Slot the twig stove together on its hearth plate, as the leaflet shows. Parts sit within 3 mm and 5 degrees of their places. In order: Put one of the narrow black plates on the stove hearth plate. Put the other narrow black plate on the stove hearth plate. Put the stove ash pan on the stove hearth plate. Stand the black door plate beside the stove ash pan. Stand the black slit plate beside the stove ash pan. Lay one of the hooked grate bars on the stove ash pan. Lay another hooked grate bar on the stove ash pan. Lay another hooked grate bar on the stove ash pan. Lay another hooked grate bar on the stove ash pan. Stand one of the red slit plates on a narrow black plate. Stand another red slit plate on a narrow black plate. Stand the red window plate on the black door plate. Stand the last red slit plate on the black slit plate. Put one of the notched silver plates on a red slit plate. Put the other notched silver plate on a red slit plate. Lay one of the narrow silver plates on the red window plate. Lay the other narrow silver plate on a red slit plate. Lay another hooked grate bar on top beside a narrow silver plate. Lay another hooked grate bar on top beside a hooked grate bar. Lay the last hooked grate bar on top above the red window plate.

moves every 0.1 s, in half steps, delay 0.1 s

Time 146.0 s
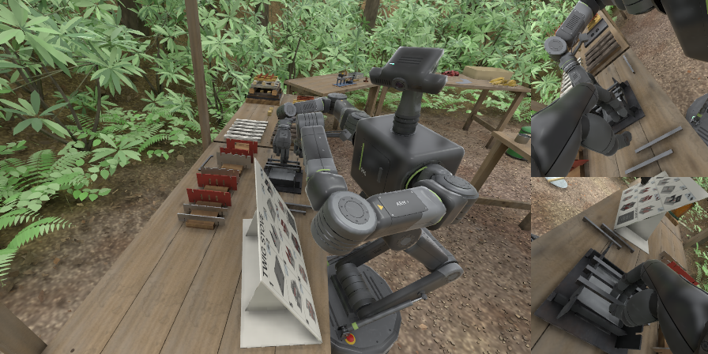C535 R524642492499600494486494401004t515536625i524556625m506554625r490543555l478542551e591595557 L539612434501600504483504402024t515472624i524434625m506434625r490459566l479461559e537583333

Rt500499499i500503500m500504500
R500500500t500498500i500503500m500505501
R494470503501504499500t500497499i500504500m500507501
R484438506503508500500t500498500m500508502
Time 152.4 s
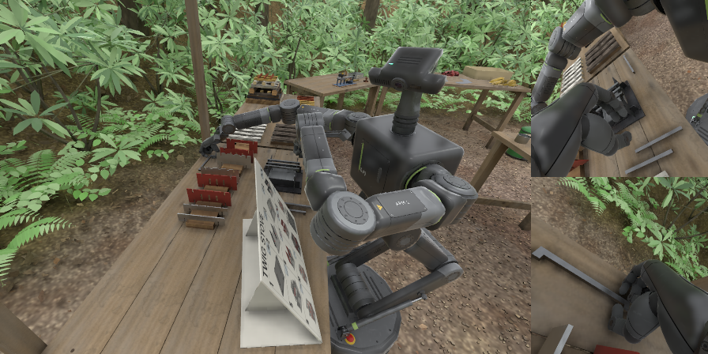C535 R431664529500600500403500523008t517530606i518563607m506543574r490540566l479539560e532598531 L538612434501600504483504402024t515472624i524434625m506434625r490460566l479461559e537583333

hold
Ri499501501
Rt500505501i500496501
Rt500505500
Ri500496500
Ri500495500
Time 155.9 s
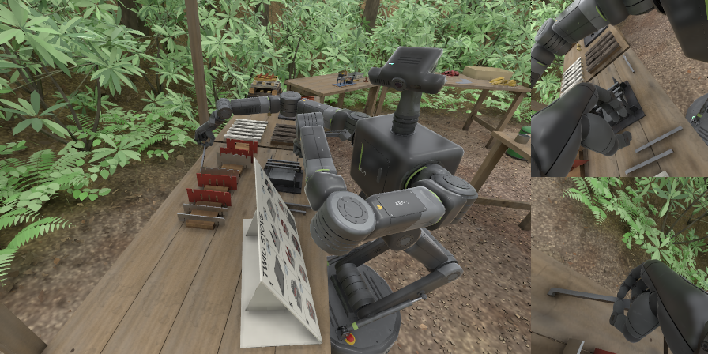C535 R429640518501600500403501522000t518536606i519555608m507545563r490543556l478541551e530588529 L538612434501600504483504402024t515472624i524434625m506434625r490460566l479461559e537583333

R496454469
R498448483i502492496
R502444493
R503440497
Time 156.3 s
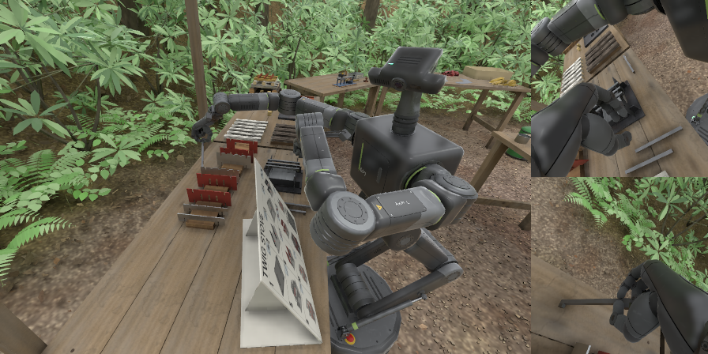C535 R428632513501600500403501522000t518536606i519555608m507545563r490543556l478541551e529585527 L538612434501600504483504402024t515472624i524434625m506434625r490460566l479461559e537583333

R504440499
R501440499
R501444499
R501460499
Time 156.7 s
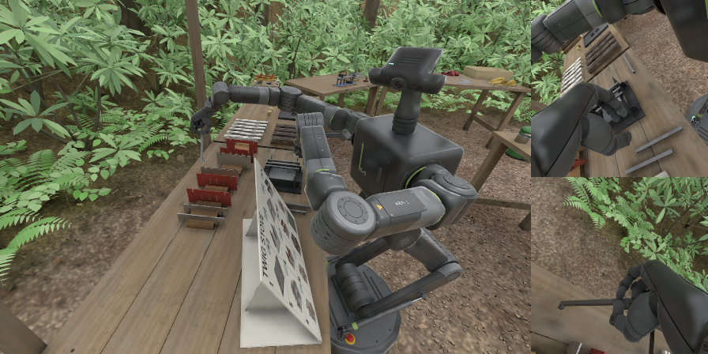C535 R428620513501600500403501523000t518536606i520554608m507545563r490543556l478541551e528581525 L538612434501600504483504402024t515472624i524434625m506434625r490460566l479461559e537583333

R503480497
hold
hold
R527482479501490501500e522492521 L507492478496490496500
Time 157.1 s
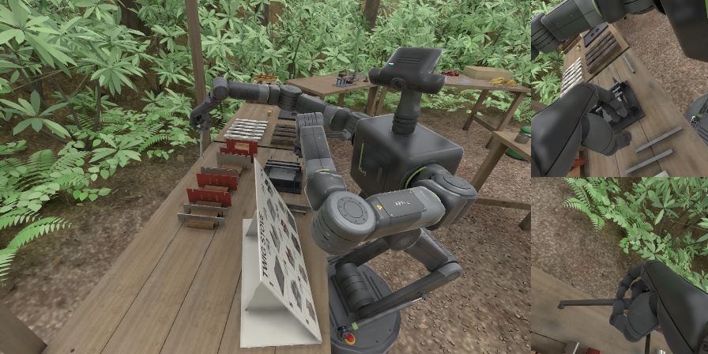C535 R428618513501600500403501522000t518536606i520554608m507545563r490543556l478541551e528580525 L538612434501600504483504402024t515472624i524434625m506434625r490460566l479461559e537583333

R553466457501478504500e538490542 L508486458493482490500
R578452437501468507500e554488556 L504478451489474485500
R587446432500466508500 L499474460488470484500
R590446429500464508500 L493474471487468480500
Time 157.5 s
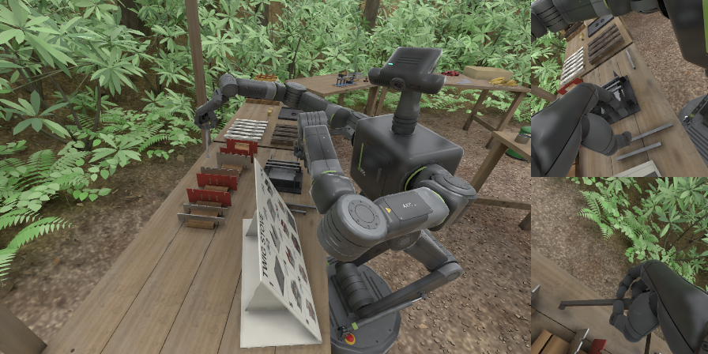C535 R438612505497600501400497508000t518536606i520554608m507545563r490543556l478541551e534578531 L539610427508600499495500400024t515472624i524434625m506434625r490460566l479461559e539581328

R590448429498462507500 L490476477488466478500
R589448428498462507500 L487476480490468477500
R589446428498462507500 L487476480491468478500
R589446428498462507500 L487476482494468478500e510476493
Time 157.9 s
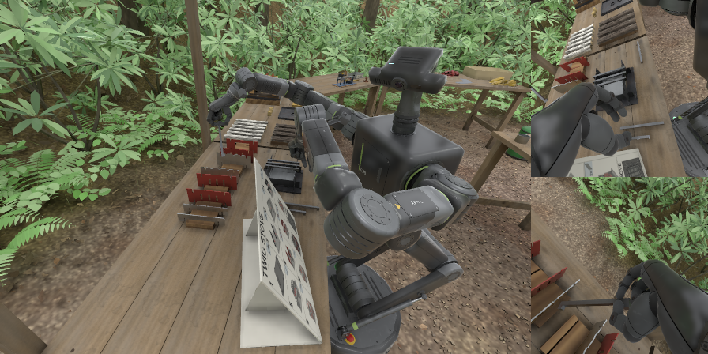C535 R454603492491600499402491484000t518536606i520554608m507545563r490543556l478541551e543578539 L537605423523597495516492402024t515472624i524434625m506434625r490459566l479461559e541576326

R590446427497462506500 L488476484494466478500
R590446427497462506500e521490511 L487476485494468478500
R590446429497462506500e518486508 L487476485495468477500
R588448431497464506500e515490508 L487476485498468477500
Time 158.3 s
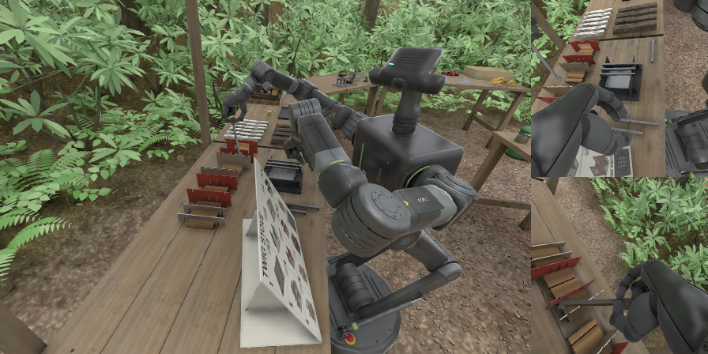C535 R471593478487599496409487460000t518536606i520554608m507545563r490543556l478541551e548577543 L535601420538593498536484408024t515472624i524434625m506434625r490459566l479461559e543572324

R589448428494464505500e508492503 L485476487500466476500
R589448428494462505500e506488500 L485476487501468477500
R589448428494462505500e503484497 L485478487501468477500
R590448429494462505500 L486478488504468478500
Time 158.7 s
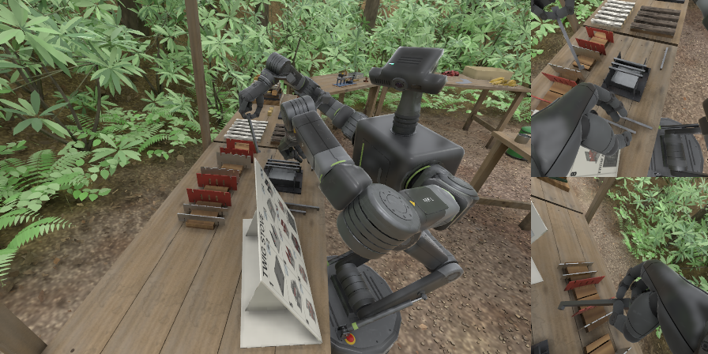C535 R487583465485598490422482440000t518536606i520554608m507545563r490543556l478541551e550575544 L532596418551586508552477418024t515472624i524434625m506434625r490459566l479461559e545570322

R590448429494462505500 L486478488504466478500
R589448428493462504500 L485476489507468478500
R586452431494464503500 L485476489507468478500
R572462440494470503500 L486478491508468479500
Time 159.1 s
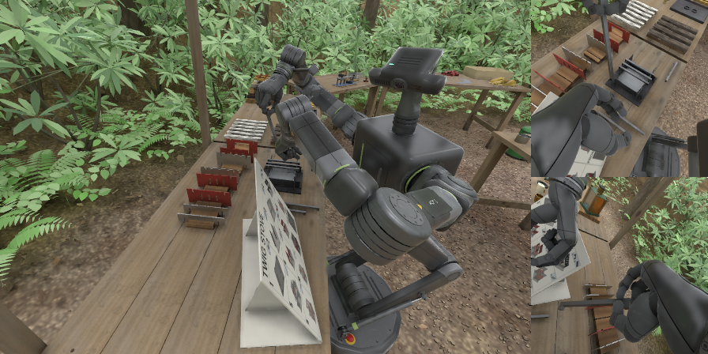C535 R504574451485597482440477424000t518536606i520554608m507545563r490543556l478541551e550572542 L529592416560576523564470430024t515472624i524434625m506434625r490460566l479461559e547570319

R558472453496476501500 L486478491508468479500
R534484472496484501500 L488478492511468479500
R515492489 L486478494512468481500e521496476
L486480494514466479500e521500476
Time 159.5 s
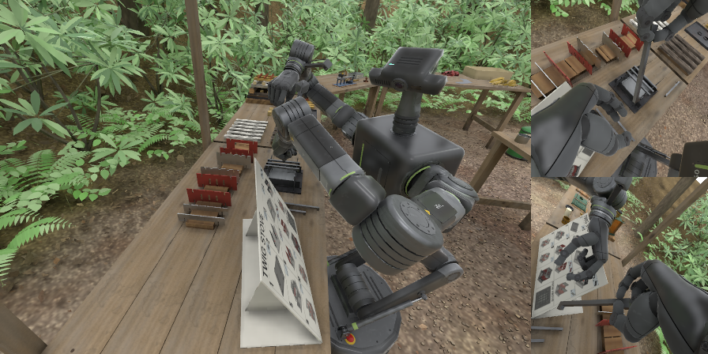C535 R513570443486597478452474416000t518536606i520554608m507545563r490543556l478541551e547569540 L526587416564565541574464443024t515472624i524434625m506434625r490460566l479461559e550571316

L486478494514466482500e520502477
L487480495515466481500e517506480
L486478496515468484500e519500480
L486478499518468484500e521498478
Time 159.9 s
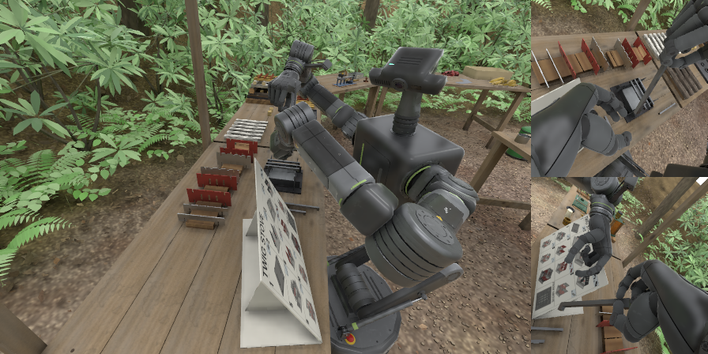C535 R513570443487596477452474416000t518536606i520554608m507545563r490543556l478541551e547569540 L523583416560553561580459456024t515472624i524434625m506434625r490460566l479461559e554571311

L487478501519468485500
L486482502519466485500
L484480506519468488500
L484482512519468488500
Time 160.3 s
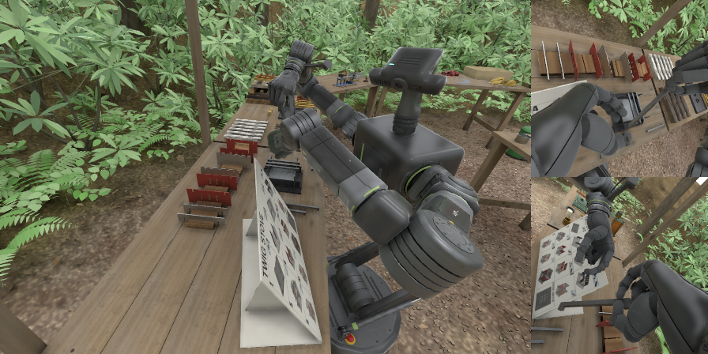C535 R513570443487596477452474416000t518536606i520554608m507545563r490543556l478541551e547569540 L519579417549539578584456469024t515472624i524434625m506434625r490460566l479461559e558571307

L482484519520468490500
L482488527517474492500
L483492532513480494500
L489496524
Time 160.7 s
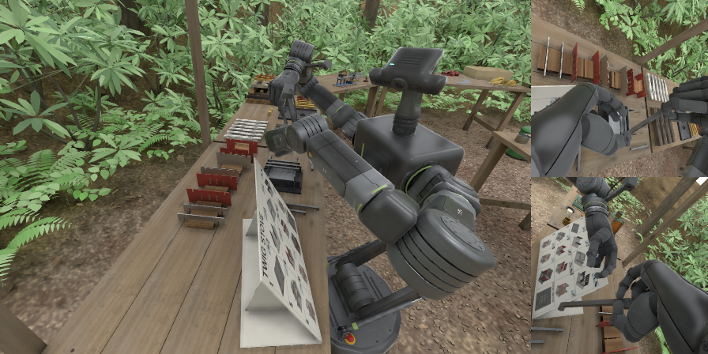C535 R513570443487596477452474416000t518536606i520554608m507545563r490543556l478541551e547569540 L515576422534525591586453481024t515472624i524434625m506434625r490460566l479461559e559569307

L497496511
L501498501501498501500
hold
L503498497
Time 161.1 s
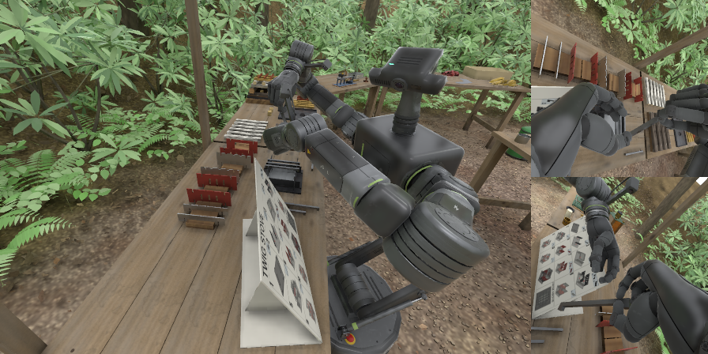C535 R513570443487596477452474416000t518536606i520554608m507545563r490543556l478541551e547569540 L514576424532523592586453482024t515472624i524434625m506434625r490460566l479461559e558568308

hold
L505500506
L510502520500498500500
L514504533503498500500e495472518
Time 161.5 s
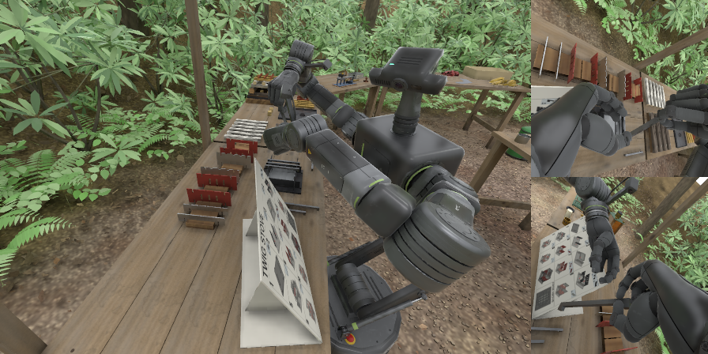C535 R513570443487596477452474416000t518536606i520554608m507545563r490543556l478541551e547569540 L514576425532523592586453482024t515472624i524434625m506434625r490460566l479461559e559568308

L515504540503496500500e493468522
L515504540
Rt502508496i500493495 L515506538
L515506535
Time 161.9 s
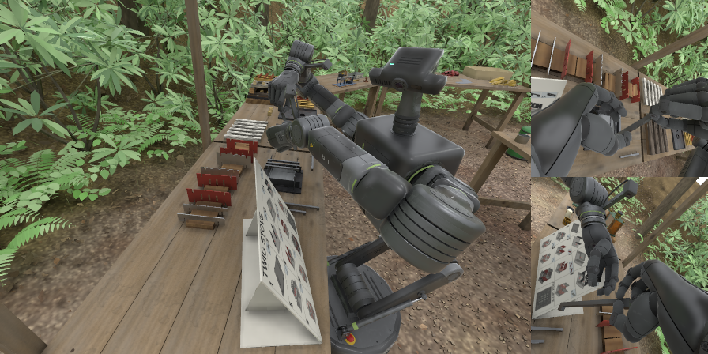C535 R513570443487596477452474416000t518536606i520554608m507545563r490543556l478541551e547569540 L516577432530522593587453483024t515472624i524434625m506434625r490460566l479461559e557563312

L514506533
L512506525
L508502515
hold
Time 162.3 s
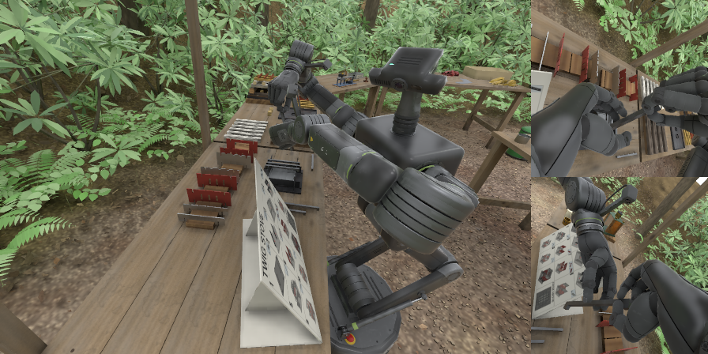C535 R513570443487596477452474416000t518536606i519555608m507545563r490543556l478541551e547569540 L518579438530522593587453483024t515472624i524434625m506434625r490460566l479461559e555558316

hold
hold
L497496497501508510500
L492496497502514517500
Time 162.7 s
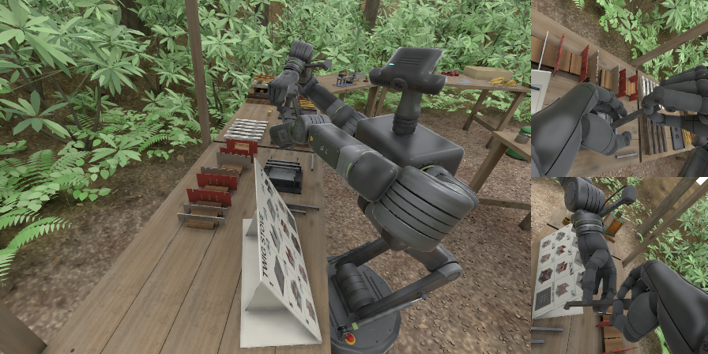C535 R513570443487596477452474416000t518536607i519555608m507545563r490543556l478541551e547569540 L518579439530522593587453483024t515472624i524434625m506434625r490460566l479461559e555558317

L492498497502512517500
hold
hold
hold
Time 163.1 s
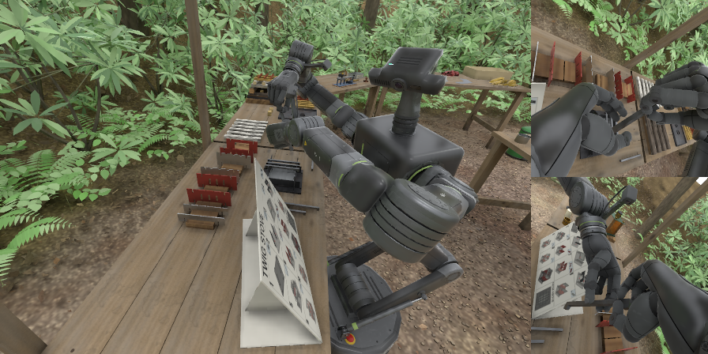C535 R513570443487596477452474416000t518536607i519555608m507545563r490543556l478541551e547569540 L516579438534524591589461477024t515472624i524434625m506434625r490460566l479461559e553563316

hold
hold
Lt500497500i500503500m500503500
Lt500495500i500505500m500505500
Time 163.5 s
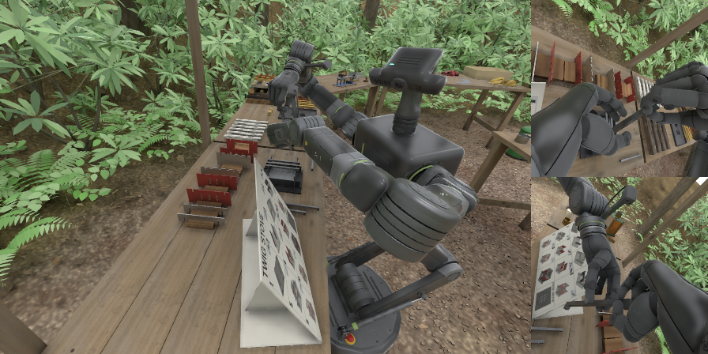C535 R513570443487596477452474416000t518536607i519555608m507545563r490543556l478541551e547569540 L517579439534524591589461477024t515472624i524434625m506434625r490460566l479461559e553563316

Lt500495500i500505500m500505500
Lt500495500i500505500m500505500
Lt500496500i500505500m500505500
Lt500496500i500505500m500505500
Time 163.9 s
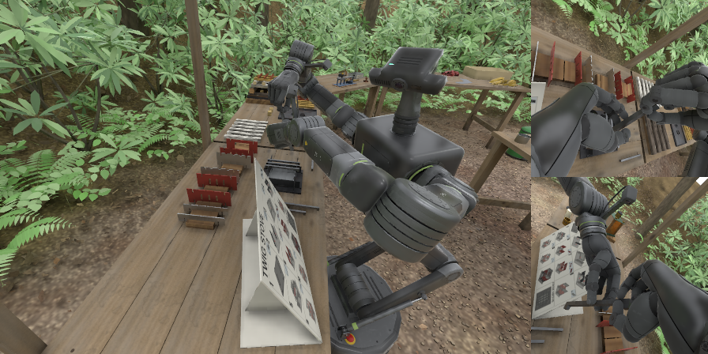C535 R513570443487596477452474416000t518536607i519555608m507545563r490543556l478541551e547569540 L517579439534524591589461477012t515466624i524440625m506440626r490460566l479461559e553563316

Rt500508496 Lt500496500i500505500m500505500
Lt500495500i500505500m500506500
Lt500497499i500502499m500502499
Lt501490496i499504498m500504497r500500499l500499499
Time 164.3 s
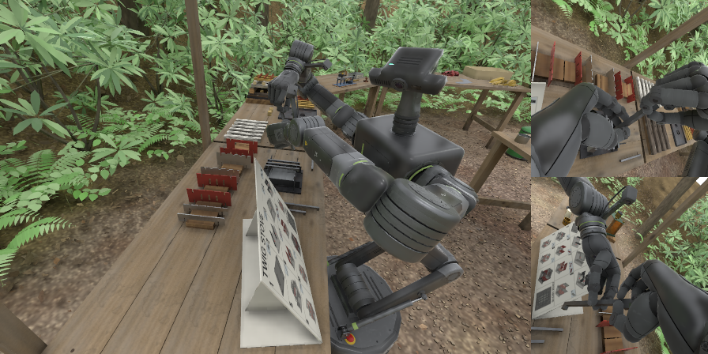C535 R513570443487596477452474416000t518536606i519555608m507545563r490543556l478541551e547569540 L517579438534524591589461477005t515464625i524444626m506445626r490460566l479461559e553563316

Lt501484494i498507497m499506496r500500497l500500497
Lt501483493i498508497m499508496
Li498509497r500500497l501500497
Lr500500497
Ll501499498
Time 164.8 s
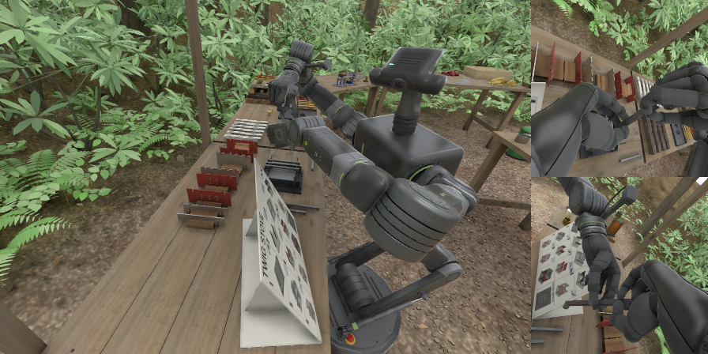C535 R513570443487596477452474416000t518536607i519555608m507545563r490543556l478541551e547569540 L517579439534524591589461477003t515462624i524444625m506445625r490460563l479461556e553563316

Lr500500497l500499498
hold
L503498497r500499497l500500498
hold
Rt500506497i501494496 Lr500499498l500499498
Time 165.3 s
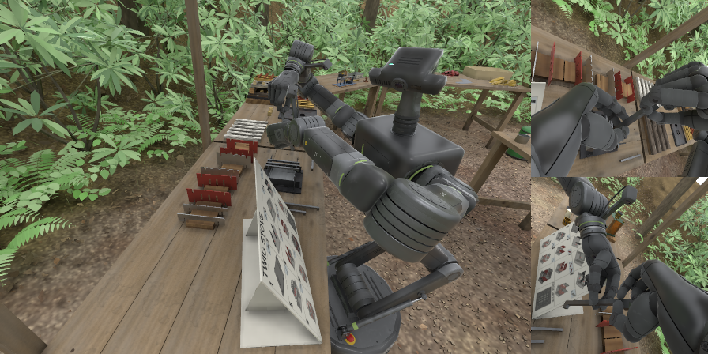C535 R513570443487596477452474416000t518536607i519555608m507545563r490543556l478541551e547569540 L517579438534524591589461477003t515462624i524444626m506445625r490459558l479460553e553563316

Rt500502499i500498499
Rt500499500i500501500
Rt500498500i500502500 Lr499499499l500499499
Rt500497500i500503500
Rt500497500i500503500
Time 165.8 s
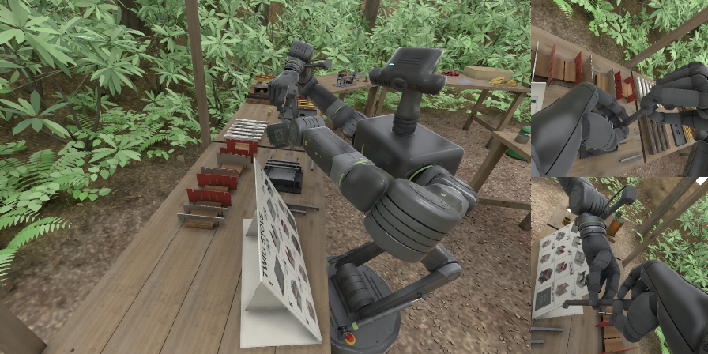C535 R513570443487596477452474416000t518535607i519556608m507545563r490543556l478541551e547569540 L517579438534524591589461477003t515462624i524444626m506445625r490458557l478458551e553563316

Rt500494501i499506500m500500502r500499501l500499501
Rt499494501m500499506r500497503l501498503
Rt499496500i499504500r500498506l500498505
Rt499500499m500500506
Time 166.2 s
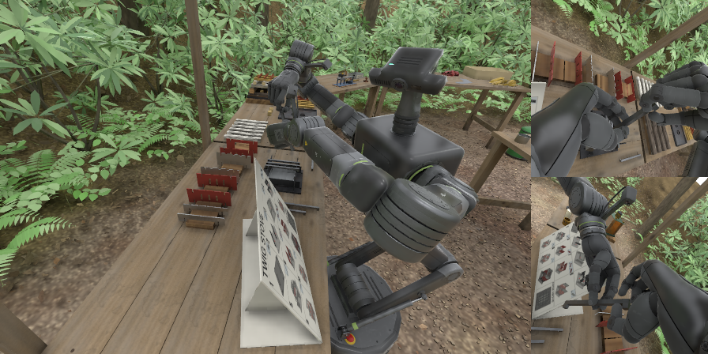C535 R513570443487596477452473416008t518530607i518561608m507544565r490541557l478540552e547569540 L517579438534524591589461477003t515462624i523444626m506445625r490458556l478458551e553563316

Rt500502499m500500506r500500503
Rr500500502l501500502
Rr500500502
Rt500501500r500500502l501500502
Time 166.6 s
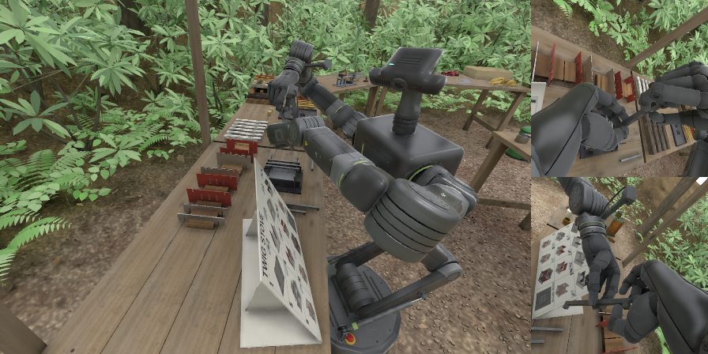C535 R513570443487596477452474416008t518530606i518563608m507543573r490540563l478539557e547569540 L517579438534524591589461477003t515462624i523444626m506445625r490458556l478458551e553563316

R504494499m500500501r500500502l500500502
R506478503r500500502
R510458508e503480494
R509446510l500500501e505474493
R511444509
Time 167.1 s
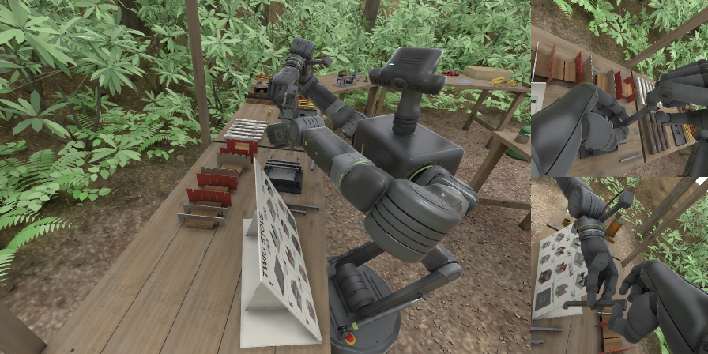C535 R514565444487596477452473416007t518531606i518563608m507543574r490540566l478539559e548566539 L517579438534524591589461477003t515462624i523444626m506445625r490458556l478458551e553563316

R509448510
R510454508
R507472505
hold
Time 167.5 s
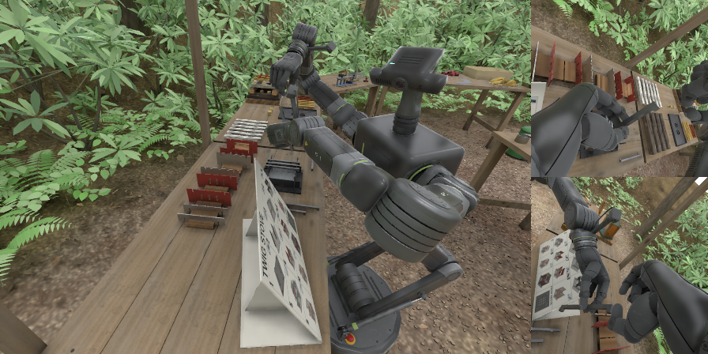C535 R515556446487596477452473416007t518531606i518563608m507543574r490540566l478539560e548564538 L517579438534524591589461477003t515462624i523444626m506445625r490458556l478458551e553563316

hold
hold
R496500525504502499500 L502508509493512504500
R487506555507502496500 L503520519483526508500
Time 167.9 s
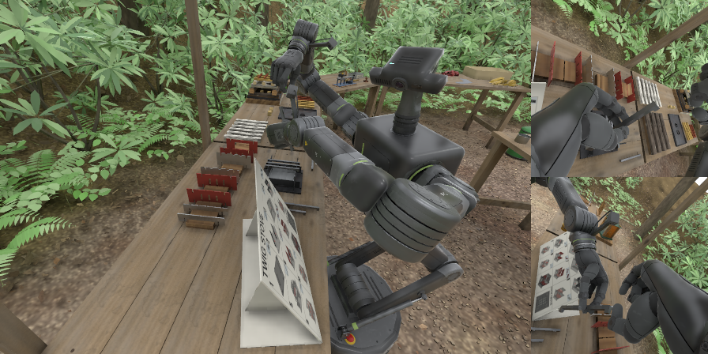C535 R515555447487596477452474416007t518531606i518563608m507543574r490540566l478539560e547563538 L517579438534524591589461477003t515462624i523444626m506445625r490458556l478458551e553563316

R479532578509502495500 L503532530475538514500
R477560588509500495500 L504536534472544520500t502485495i498509496r500499499
R477580591510500493500 L504540537472548523500
R480584588510502493500 L507540537472548526500e457512574
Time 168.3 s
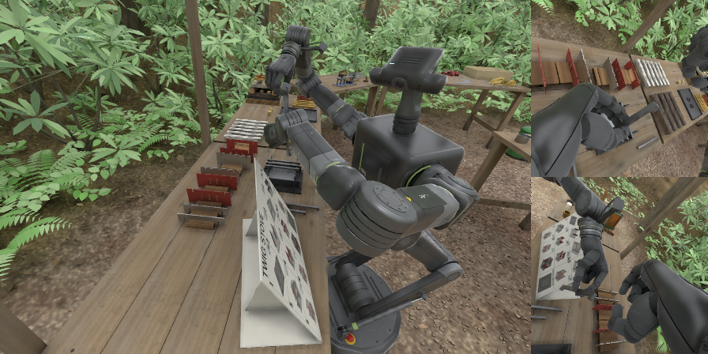C535 R511563462490598483451480415007t518531606i518563608m507543574r490540566l478539560e551570543 L517586443552542574585465461003t515463624i523445625m506445625r490457556l478458551e544570324

R480588583510502493500e553552538 L507540537475548528500e462506577
R480590580510502496500 L508542536477548531500e468502578
R480590580510500496500 L509542537480550532500
R481594577509500495500 L509544537483548535500
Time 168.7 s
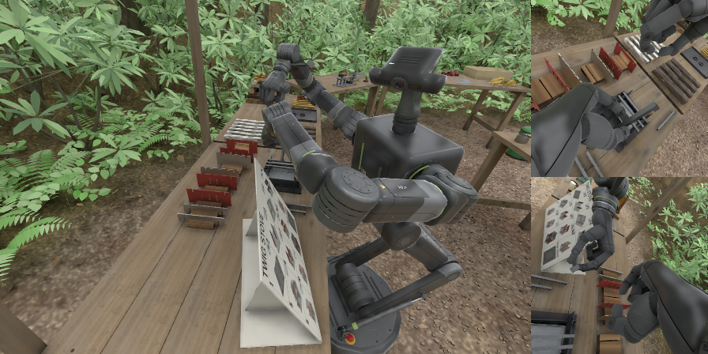C535 R507580479493599489449487415007t518531606i518563608m507543574r490540566l478539560e561580550 L519595450562563547575471440003t515463624i523445625m506445625r490457556l478458551e537572338

R481594574509502495500 L509544537486548535500
R481594571507502496500 L511544536488548535500
R482596570507502496500 L512546535491548538500
R482598570509502495500 L512544535495548539500e492506556
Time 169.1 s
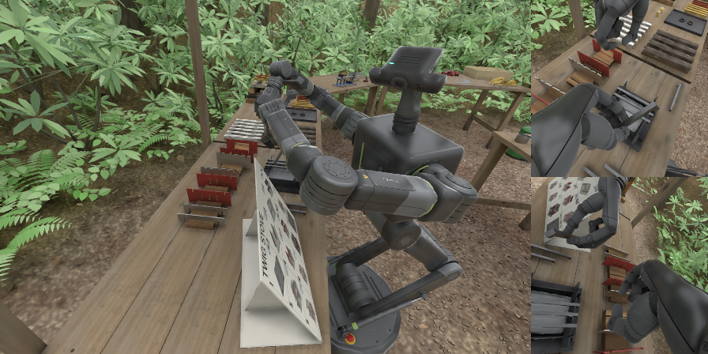C535 R503599494497600494448493415007t518531606i518563608m507543574r490540566l478539560e571588554 L520605456556580520557480421003t515463624i523445625m506445625r490457556l478458551e532575352

R484598566510502496500 L512546535500546538500e496494549
R486598559509500498500 L514546533501546537500e498496545
R489590545 L513548532504548537500e497510541
R494572529503500497500 L514548530507548537500
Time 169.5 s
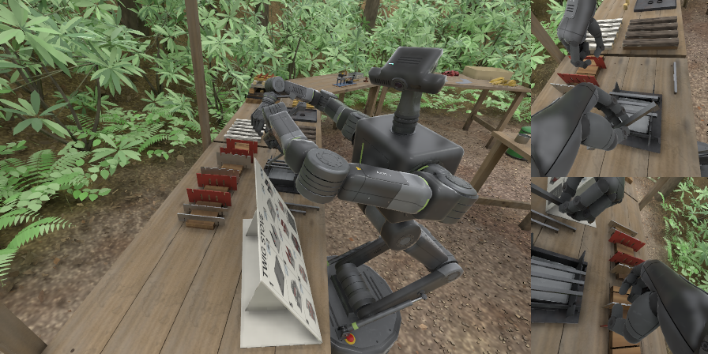C535 R499619507500600499447499415007t518531606i518563608m507543574r490540566l478539560e578592556 L521615463538593504534490406003t515463624i523445625m506445625r490457556l478458551e531575361

R498542513 L514552530511548539500
R500514503 L516552529514548536500
L514554528517546533500
L513556526516542529500
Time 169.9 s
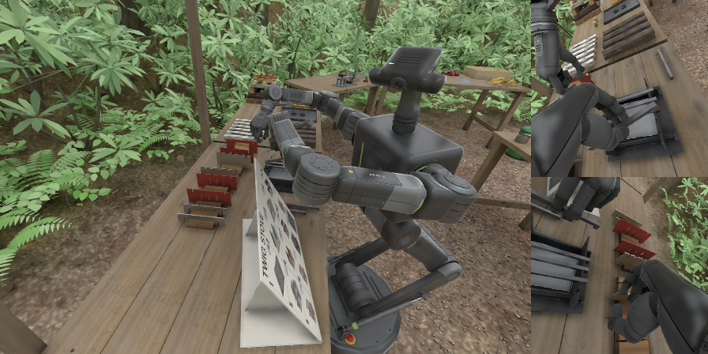C535 R499627509501600500447500415007t518531606i518563608m507543574r490540566l478539560e580593556 L523627470513599503499503400003t515463624i523445625m506445625r490457556l478458551e530584368

L509554519514532522500
L507550510509522513500
L506532503505510506500e500520503
hold
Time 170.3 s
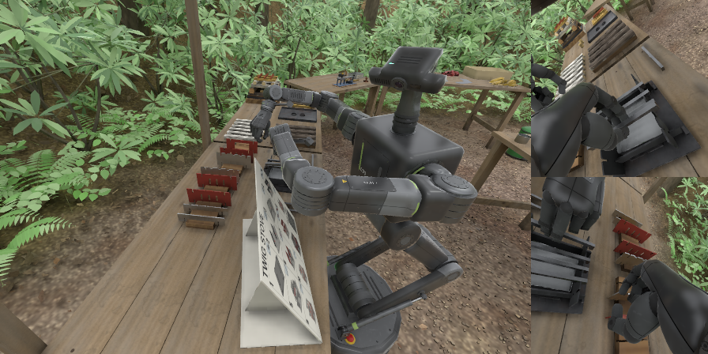C535 R499627509501600500447500415007t518531606i518563608m507543574r490540566l478539560e580593556 L523636473503600508482509402003t515463624i523445625m506445625r490457556l478458551e529592369

hold
hold
L501496499
L500496497500498503500
L499498499498498507500
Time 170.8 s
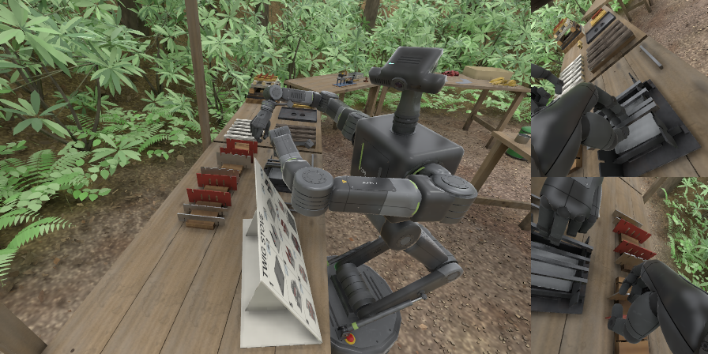C535 R499627509501600500447500415007t518531606i518563608m507543574r490540566l478539560e580593556 L523637473503600509482509402003t515463624i523445625m506445625r490457556l478458551e529592369

L500500497498496507500
L500504497500498506500
L500508497
L501514499
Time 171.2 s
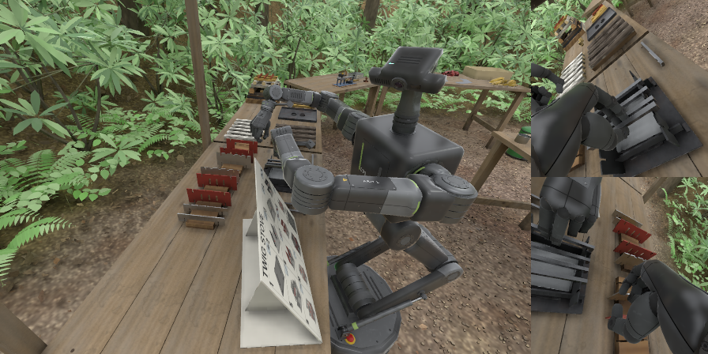C535 R499627509501600500447500415007t518531606i518563608m507543574r490540566l478539560e580593556 L523638473499600508483508402003t515463624i523445625m506445625r490457556l478458551e529591368

L501516499
L503514497
L503510497
hold
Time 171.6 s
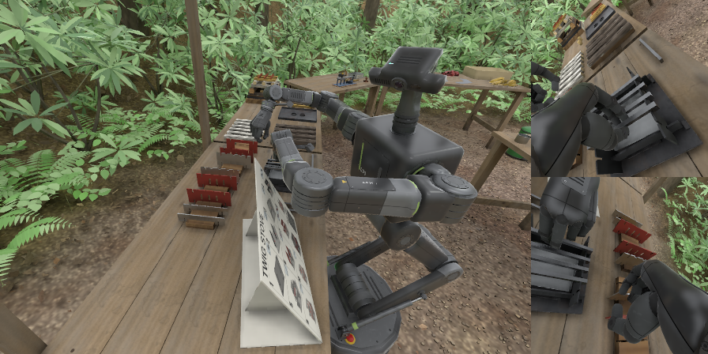C535 R499627509501600500447500415007t518531606i518563608m507543574r490540566l478539560e580593556 L523641473499600508483508402003t515463624i523445625m506445625r490457556l478458551e529592368

hold
L501498499
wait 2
Rt500497504i499504506m499500504r500500501
Rt500486514i497517515m499504521r500499514l501499504
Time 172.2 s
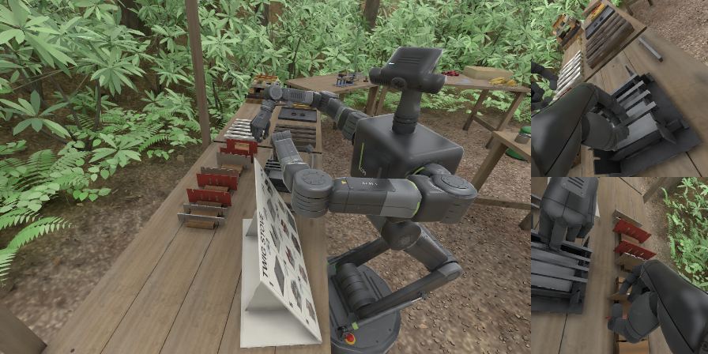C535 R499627509501600500447500415007t518531606i518563608m507543574r490540566l478539560e580593556 L523642473499600508483508402003t515463624i523445625m506445625r490457556l478458551e529593368

Rt501474518i499531517m497525543r498511539l501500525
Rt501465512i502534509m497548544r497540553l497523546
Rt498472504i505524501m499557528r496565539l492558539
Rt497483499i505511498r499549517l492563517
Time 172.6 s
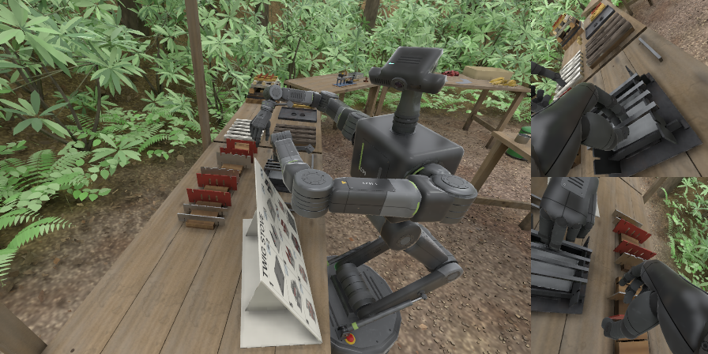C535 R499627509501600500447500415073t519500625i517599626m503576622r488562616l478548598e580593556 L523642473499600508483508402003t515463624i523445625m506445625r490457556l478458551e529593368

Rt497493498m501520500r501530500l496539499
Rr501511498l500514495
Rr500507499l501506497
Rl500505497
